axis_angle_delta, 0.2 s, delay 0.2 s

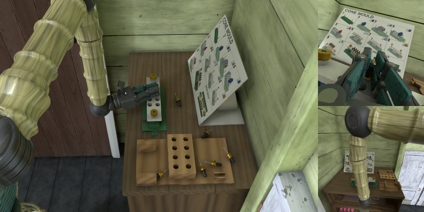R 711 -332 922, 60 -79 11, -80 -60 0, 11. Base. Camera -162 -662 1852, 63 22 -74, 33 -94 0

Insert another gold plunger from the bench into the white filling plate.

position: -0.1 0.1 0.0; rotation: -0.29 -0.96 -0.07 0.1; gripper: 2.6
base: 0.0 0.0 0.0
